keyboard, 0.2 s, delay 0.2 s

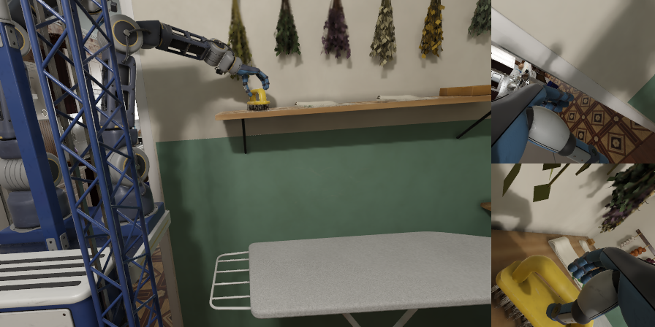R 49 -27 1086, 32 94 11, 89 -34 31, 51, tips 12 7 104, 18 71 105, 4 71 105, -11 72 102. L -489 -205 1081, 0 100 0, 1 0 -100, 81, tips 13 10 103, 18 -89 104, 3 -89 105, -11 -90 102. Camera 1470, -2 24 97, 100 7 0

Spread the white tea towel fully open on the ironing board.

R> d11 r23 s5
